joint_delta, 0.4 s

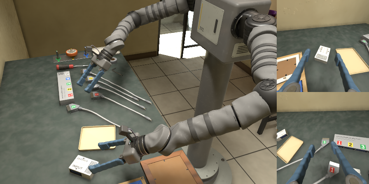R joints 65 29 -77 93 -164 65 34, 707 -49 114, 70 28 -66, 34 -94 -3, 60. L joints 78 60 -107 79 -8 6 -92, 725 370 88, 79 -39 -47, -47 -88 -5, 92. Camera 780 941 776, -27 -76 -59, -95 33 1

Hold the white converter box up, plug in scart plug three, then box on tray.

R597402344365506521665500 L577463396381421734455500
